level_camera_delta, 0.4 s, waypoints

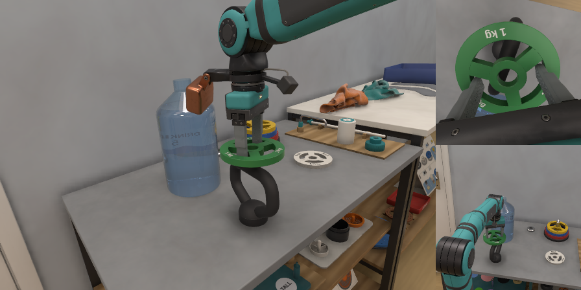R 52 210 532, -1 100 -1, -47 -1 -89, 75. Base. Camera 394, -3 35 94, 100 7 0

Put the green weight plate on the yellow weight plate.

R592497580500483499513 B500500500
